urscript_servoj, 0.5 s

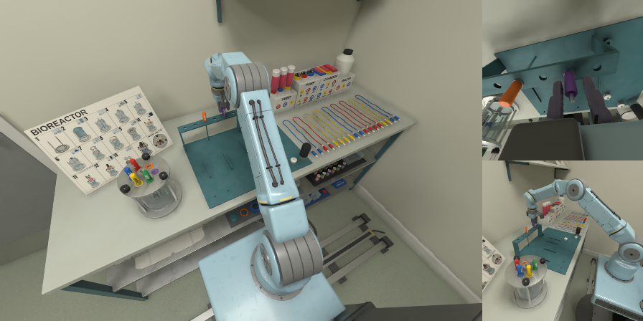R joints 10 52 4 61 -25 79 -29, 711 -97 177, 1 0 -100, 0 -100 0, 28. Torso joints 528. Base. Camera 8 151 710, 56 -28 -78, -45 -90 0
servoj([0.1774, 0.9083, 0.0629, 1.0625, -0.4444, 1.3775, -0.5123])
rq_move(154)
set_torso([0.528])
set_base([0.000, 0.000, 0.0000])

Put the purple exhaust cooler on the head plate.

servoj([0.1803, 0.9101, 0.0614, 1.0669, -0.4402, 1.3696, -0.5043])
rq_move(253)
